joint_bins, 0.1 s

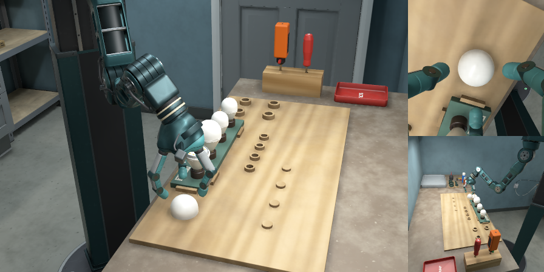R joints 4 19 102 25 -90 145, 523 18 80, 0 0 -100, -79 -62 0, 71, tips 0 -44 152, 38 22 152, -38 22 152. Torso joints 719. Base. Camera 1313 -286 642, -81 36 -47, 42 91 -3

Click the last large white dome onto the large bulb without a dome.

128 127 127 128 129 127 124 128 128 128 128 128 128 128 128 128 128 128 128 128
